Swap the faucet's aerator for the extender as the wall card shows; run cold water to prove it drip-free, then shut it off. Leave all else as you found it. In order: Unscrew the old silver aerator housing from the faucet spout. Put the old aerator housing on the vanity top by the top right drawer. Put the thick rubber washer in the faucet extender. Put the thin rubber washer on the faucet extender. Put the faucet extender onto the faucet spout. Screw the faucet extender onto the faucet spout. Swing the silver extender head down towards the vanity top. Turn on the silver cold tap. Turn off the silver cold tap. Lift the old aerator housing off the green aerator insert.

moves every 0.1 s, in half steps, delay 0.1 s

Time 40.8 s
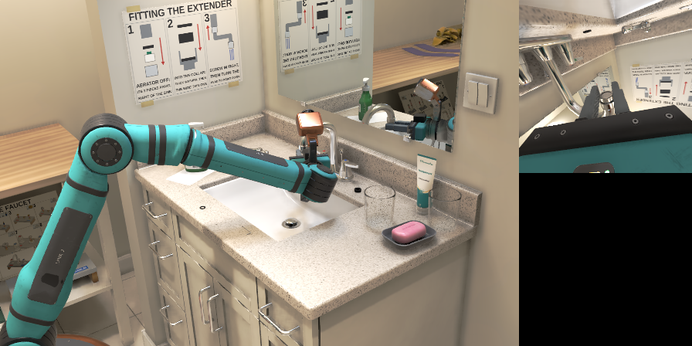C524 R523657639490501600400499490023

R504492501501556497500
R506492498501576497500
R508492497501584497500
R505492496501582497500
R502492495501572497500
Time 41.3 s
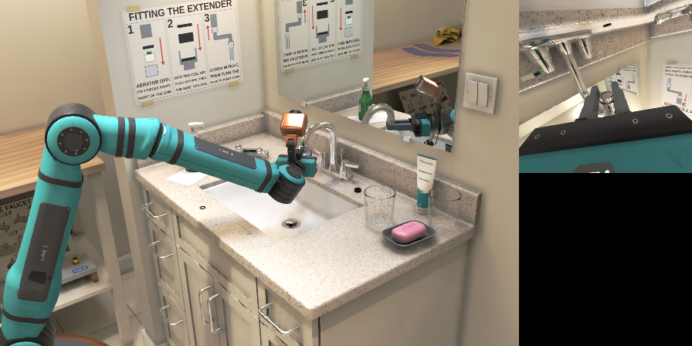C524 R525657639536500593407499536023

R502492493499562498500
R500494494499550498500
R498494494500542500500
R499494496500538500500
R499494496500536500500
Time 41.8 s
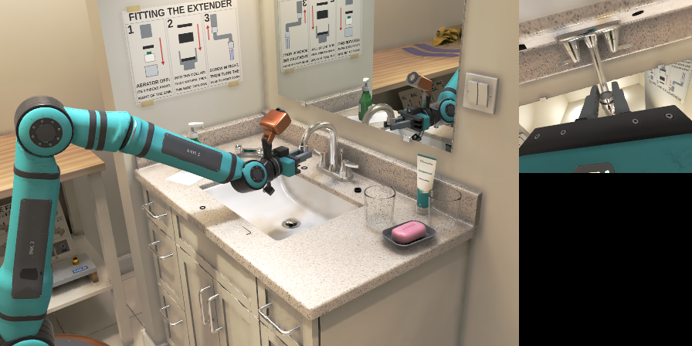C524 R526657638576500565435500576023

R498494494499536498500
R498494494499534498500
R497492497499534498500
R496492495500536500500
R496492495500540500500
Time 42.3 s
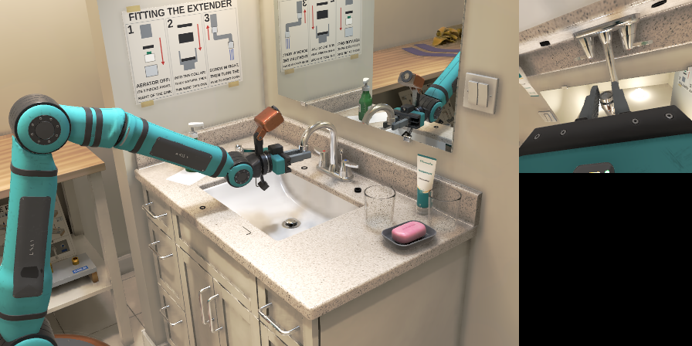C524 R527657637592500539461500592023

R498492494499544498500
R498492494499552498500
R497492492499562498500
R497492491498574501500
R497492491498582501500
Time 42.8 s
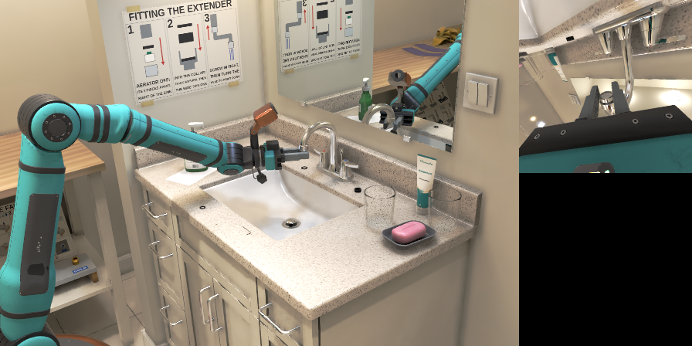C524 R527657636600500499501499600023

R495494491498588501500
R493494492497586499500
R494498494498570501500
R494498496498550501500
R497500497498526501500
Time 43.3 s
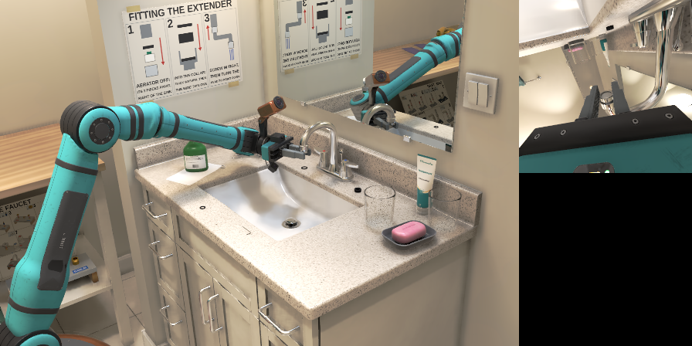C524 R526657634577500437563499577023

R497500497
hold
hold
R496500499501502502513
hold
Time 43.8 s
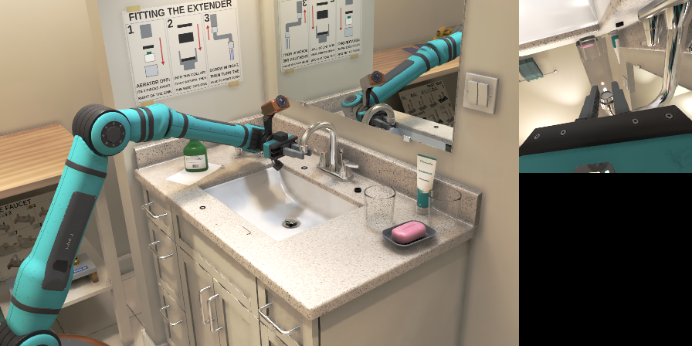C524 R526657633570500429571500570023

hold
hold
R497496499500490500500
R500494500500472500500
R503490501500448500500
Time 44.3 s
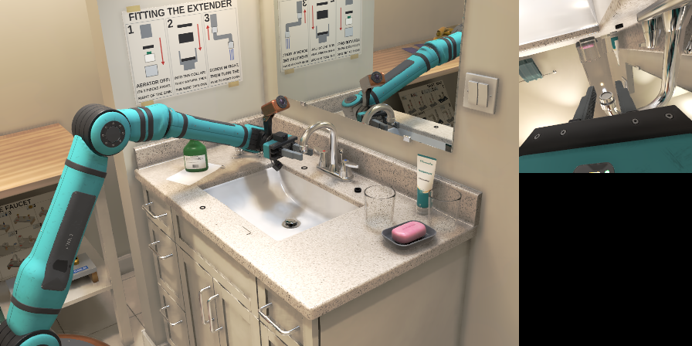C524 R526657634572500431569500572036

R503490503500424500500
R502492506500408500500
R499496509500402500500
R495500510501408502500
R495502508501420502500
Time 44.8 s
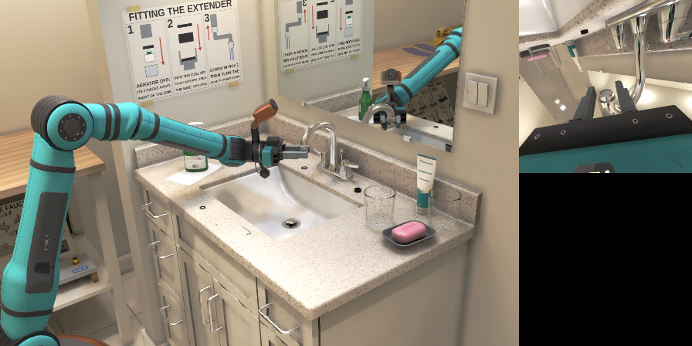C524 R527656635599499487513500599036

R494502506501432502500
R495500504501442502500
R494500502501450502500
R496498501501456502500
R496498501500460500500
